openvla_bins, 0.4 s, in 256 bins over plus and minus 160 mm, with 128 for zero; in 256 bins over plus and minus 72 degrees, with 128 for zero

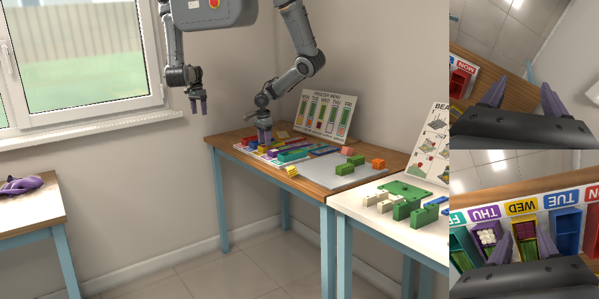R 195 -37 1828, 9 95 30, -46 -23 86, 47. L -136 -202 2026, 9 95 30, -73 -14 67, 66. Base. Camera 1400, -9 -95 -30

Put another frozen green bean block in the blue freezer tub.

178 119 84 128 128 128 147 128 128 128 128 128 128 180 128 128 128
